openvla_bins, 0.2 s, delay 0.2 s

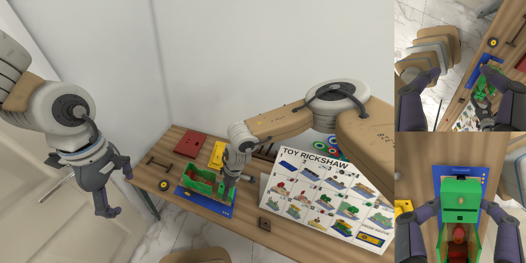R 126 248 564, 0 76 65, -38 60 -70, 52, tips 0 -34 145, 0 34 146. L -181 146 321, 1 75 66, -4 -66 75, 65, tips 0 42 146, 0 -40 147. Base. Head -7 41. Camera 1417, 0 -75 -66

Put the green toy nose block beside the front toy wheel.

127 129 128 128 128 128 74 128 128 128 128 128 128 128 128 128 128 128 128 133 128 128 128 128 128 128 128 128 128 128 128
